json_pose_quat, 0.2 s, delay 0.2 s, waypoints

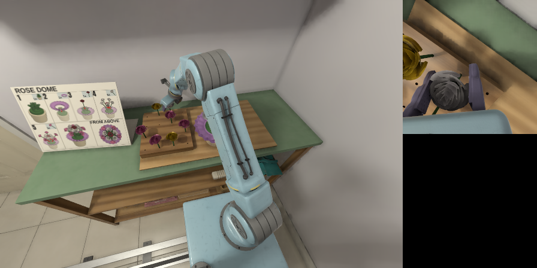R 668 202 869, 33 33 -89, 71 -71 0, 50. Camera 15 169 1369, 62 -13 -77, -21 -98 0
{"arm": {"position": [0.668, 0.202, 0.869], "rotation": [0.093, -0.897, -0.372, -0.220], "gripper": 0.050}}

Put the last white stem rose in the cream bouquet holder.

{"arm": {"position": [0.668, 0.202, 0.906], "rotation": [0.096, -0.898, -0.371, -0.215], "gripper": 0.042}}
